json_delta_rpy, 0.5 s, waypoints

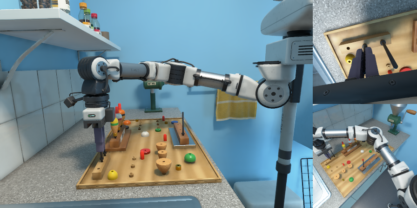R 772 281 76, 0 0 -100, 23 -97 0, 5. Base. Camera 494 776 299, 21 -96 -19, -98 -21 -3

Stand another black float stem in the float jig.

{"arm": {"position": {"x": -15.0, "y": -11.4, "z": 35.0}, "grip": 0.00}, "base": {"forward": -0.1, "left": 0.0, "turn_left": 0.0}}
